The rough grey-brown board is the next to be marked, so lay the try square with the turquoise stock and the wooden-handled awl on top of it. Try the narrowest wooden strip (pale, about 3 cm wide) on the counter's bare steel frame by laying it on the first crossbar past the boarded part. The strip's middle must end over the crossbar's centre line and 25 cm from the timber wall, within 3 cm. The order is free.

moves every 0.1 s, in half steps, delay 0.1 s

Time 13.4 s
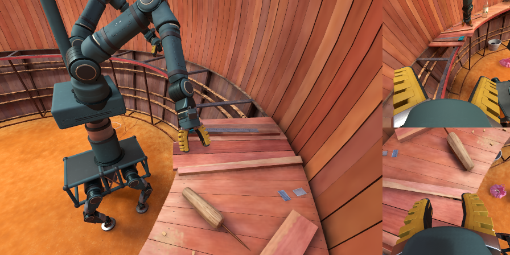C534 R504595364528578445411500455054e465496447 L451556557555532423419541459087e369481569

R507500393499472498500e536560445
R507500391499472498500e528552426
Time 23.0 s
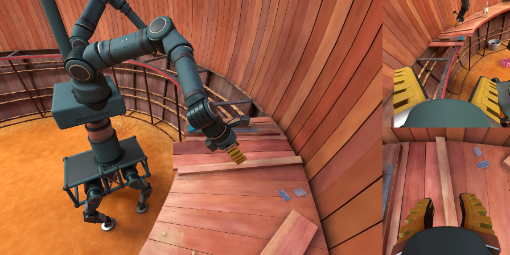C534 R539596363563577509514500401048e475518425 L451556557555532423419541459087e369481569

R531552501
R531556501498500500500
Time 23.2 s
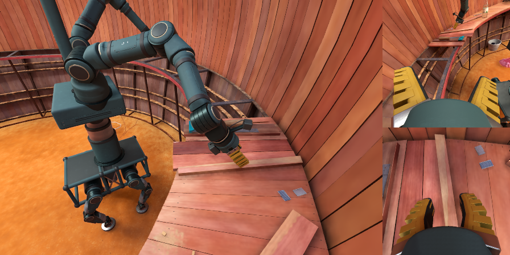C534 R542601363563577509514501401048e476522424 L451556557555532423419541459087e369481569

R520546503e510544494
R510532502
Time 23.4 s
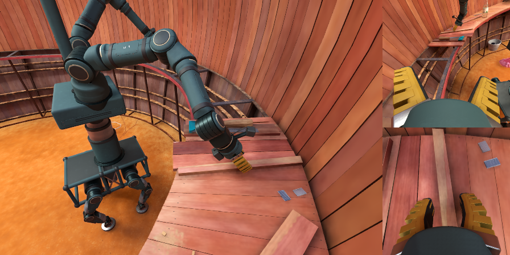C534 R545607363563577509514500401048e477527422 L451556557555532423419541459087e369481569

R504520501
hold
